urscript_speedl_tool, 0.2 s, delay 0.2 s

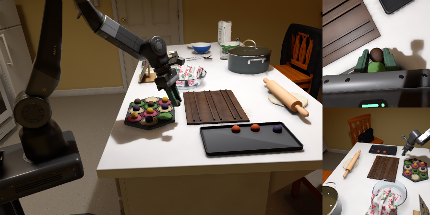R 31 411 931, 33 93 -16, -42 -1 -91, 30. Base. Camera 503, -3 42 91, 100 7 0

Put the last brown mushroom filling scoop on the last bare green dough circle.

speedl(in_tool([-0.085, -0.003, 0.027, 0.02, -0.01, -0.04]), a=5)
rq_move(186)
set_base([0.000, 0.000, 0.00])
